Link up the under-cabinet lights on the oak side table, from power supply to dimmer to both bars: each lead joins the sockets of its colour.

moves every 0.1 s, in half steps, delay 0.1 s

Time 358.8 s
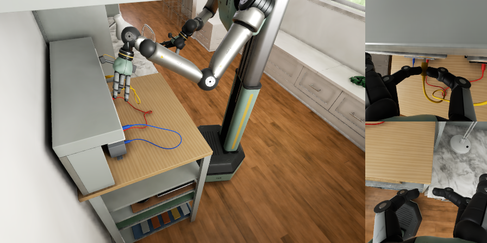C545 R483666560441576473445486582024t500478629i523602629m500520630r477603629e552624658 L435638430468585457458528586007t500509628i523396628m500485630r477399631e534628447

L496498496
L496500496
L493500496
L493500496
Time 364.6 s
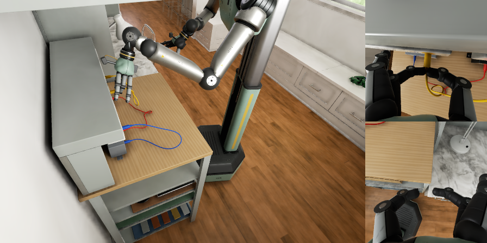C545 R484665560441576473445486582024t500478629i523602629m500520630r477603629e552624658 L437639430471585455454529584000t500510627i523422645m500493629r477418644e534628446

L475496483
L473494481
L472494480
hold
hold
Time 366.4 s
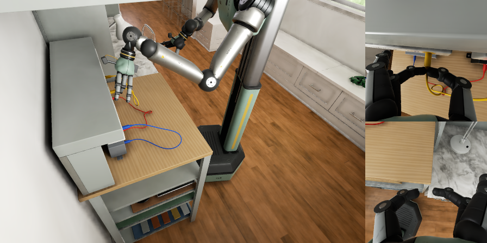C545 R482666559441576473445486582024t500478629i523602629m500520630r477603629e552624658 L438639430471585456454528584000t500510628i523422645m500493630r477418644e535629446

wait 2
Lm500527477r500501500
Lt500488491i500496498m500521484r500497498
L504494501t500501498i500486492m500502495r500488493
Lt500514501i500481488m500484500r500484490
Lt500518502i500486491m500480501r500487491
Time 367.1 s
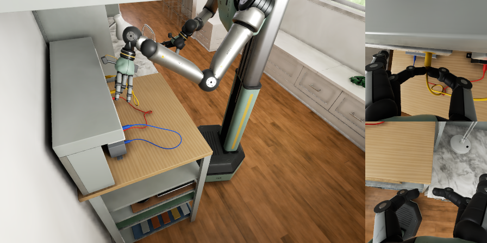C545 R482666559441576473445486582024t500478629i523602629m500520630r477603629e552624658 L438638430471585456454528584002t500512628i523414641m500493629r477412640e535629446

Lt500518502i500488491m500480502r500491493
Lt500510501i500492494m500490501r500492494
Lt500504500i500494495m500497500
Lt500500501
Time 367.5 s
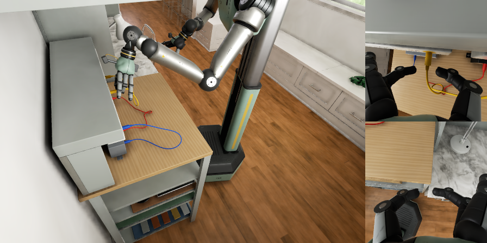C545 R483666560441576473445486582024t500478629i523602629m500520630r477603629e552624658 L438638430471585456453528584038t500528629i523400631m500473631r477399630e535628446

L503498500t500499500
Li500499499
hold
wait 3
L507486507
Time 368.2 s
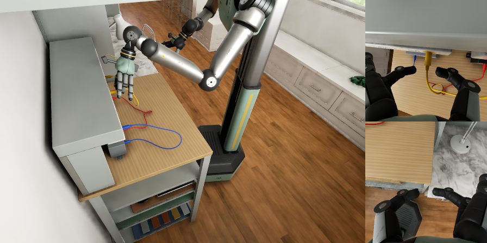C545 R483666560441576473445486582024t500478629i523602629m500520630r477603629e552624658 L438638430471585456454528584037t500528629i523398629m500473630r477399630e535628446

L515470516
L528458526500500503500
L542452532501502507500
L559456532503502511500
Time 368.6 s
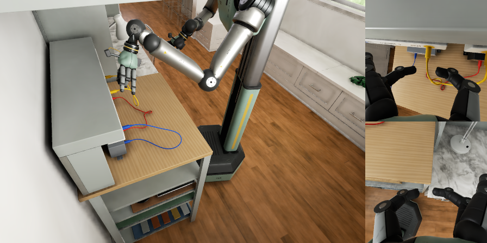C545 R482666560441576473445486582024t500478629i523602629m500520630r477603629e552624658 L442631434469584456453527584037t500528629i523398629m500473630r477399630e535629446

L575464528504502516500
L586474517504504518500
L592482508504504521500
L585486504503502517500e581528505
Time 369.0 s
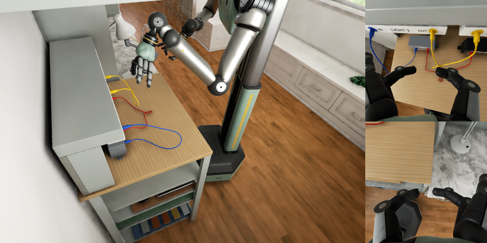C545 R483666560441576473445486582024t500478629i523602629m500520630r477603629e552624658 L458624440457581459453519586037t500528629i523398629m500473630r477399630e547634446

L569488499501500510500
L551492498501500504500
L533496499
L520498500
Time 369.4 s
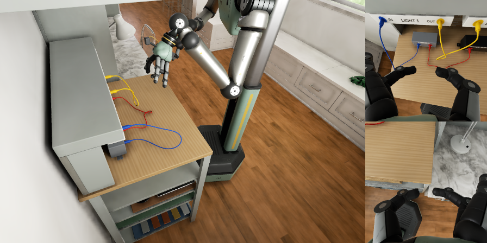C545 R483666559441576473445486582024t500478629i523602629m500520630r477603629e552624658 L472622440451578461452514587037t500528629i523398629m500473630r477399630e562639447

hold
L506498500
hold
hold
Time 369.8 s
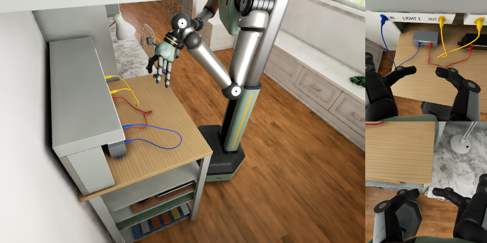C545 R483666559441576473445486582024t500478629i523602629m500520630r477603629e552624658 L474622440451578461452514587037t500528629i523398629m500473630r477399630e564640447

hold
hold
hold
L500500500
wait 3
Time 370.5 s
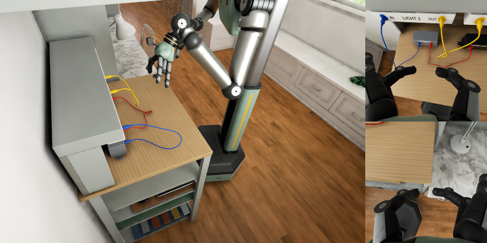C545 R483666559441576473445486582024t500478629i523602629m500520630r477603629e552624658 L473622440451578461452514587037t500528629i523398629m500473630r477399630e564640447

hold
hold
L503498500
hold
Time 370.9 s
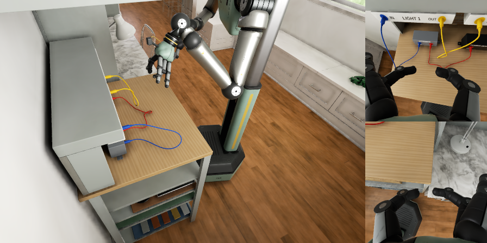C545 R483666560441576473445486582024t500478629i523602629m500520630r477603629e552624658 L473622440451578461452514587037t500528629i523398629m500473630r477399630e564640447

hold
hold
hold
hold
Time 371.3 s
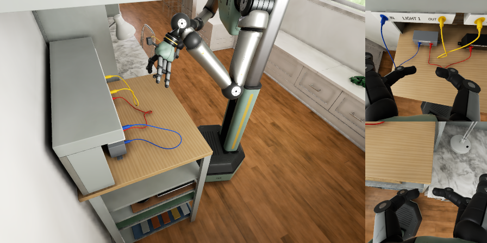C545 R483666560441576473445486582024t500478629i523602629m500520630r477603629e552624658 L473622440451578461452514587037t500528629i523398629m500473630r477399630e564640447

done
